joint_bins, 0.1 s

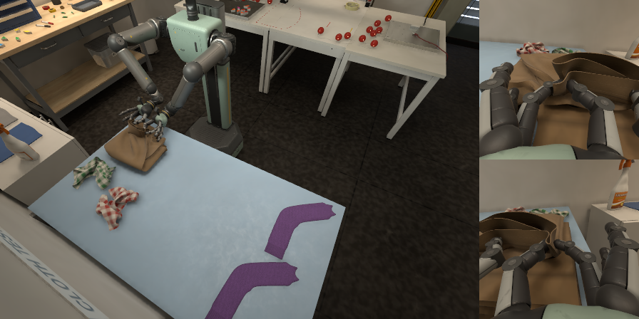R joints 99 8 -147 107 -14 -93 -110, 653 -85 871, 100 1 -5, 1 -100 1, 2, tips 0 -22 144, 23 78 145, 0 -2 144, -23 78 145. L joints 97 7 -148 102 10 -90 -133, 672 55 870, 100 0 -6, 0 -100 0, 1, tips 0 20 144, 23 -78 145, 0 2 145, -23 -77 146. Torso joints 648. Base. Camera 1204 968 1824, -52 -30 -80, -49 87 0

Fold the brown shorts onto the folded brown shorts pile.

125 130 135 129 110 125 139 0 128 128 128 128 128 128 128 128 128 128 128 128 129 128 128 131 123 125 133 0 128 128 128 128 128 128 128 128 128 128 128 128 128 128 128 128
